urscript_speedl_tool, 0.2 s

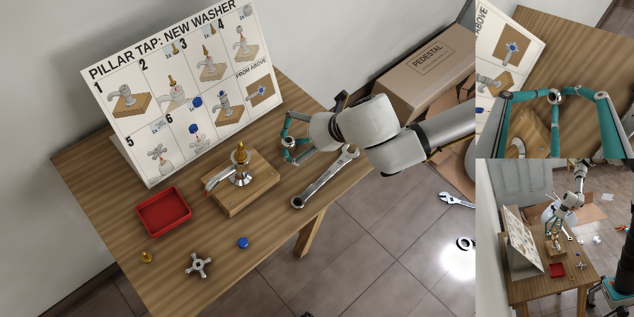R 123 772 534, -37 83 41, 56 55 -62, 33, tips 0 -21 198, 20 12 199, -21 12 199. Base. Camera 1633, 0 85 53, 100 0 0

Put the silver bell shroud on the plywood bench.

speedl(in_tool([0.000, 0.000, 0.000, 0.00, 0.00, 0.00]), a=5)
rq_move(227)
set_thumb([0.000, -0.043, 0.018])
set_index([0.069, 0.032, 0.025])
set_middle([-0.069, 0.037, 0.029])
set_base([0.000, 0.000, 0.00])
